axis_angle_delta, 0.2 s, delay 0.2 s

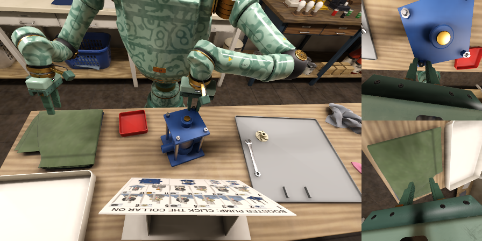R 445 -316 172, 34 -2 -94, 91 25 33, 38. L 356 175 190, -1 0 -100, 4 -100 0, 21. Base. Camera 770 148 660, -59 -2 -81, -14 99 8

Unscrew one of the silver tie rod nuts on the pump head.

right position: 0.0 0.0 0.0
left position: 0.0 0.0 0.0; rotation: -0.01 0.00 -1.00 50.6
